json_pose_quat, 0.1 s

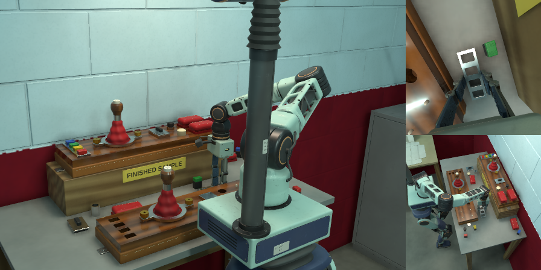R 471 -189 30, 0 0 -100, 99 -12 0, 45. Base. Camera -784 778 751, 77 -55 -32, -57 -82 3
{"arm": {"position": [0.471, -0.189, 0.030], "rotation": [0.001, 0.747, 0.665, 0.000], "gripper": 0.045}, "base": [0.000, 0.000, 0.000]}

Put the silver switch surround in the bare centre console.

{"arm": {"position": [0.466, -0.172, 0.064], "rotation": [0.001, 0.756, 0.655, 0.000], "gripper": 0.035}}
